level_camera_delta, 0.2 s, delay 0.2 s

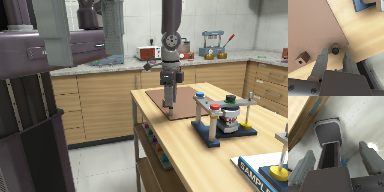R -69 22 256, 0 100 0, -44 0 -90, 94. L 93 258 679, 1 100 0, -43 0 -90, 33. Base. Camera 1187, -1 33 95, 100 3 0

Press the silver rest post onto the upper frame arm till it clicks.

R500500500 L501508500500500500500 B500500500
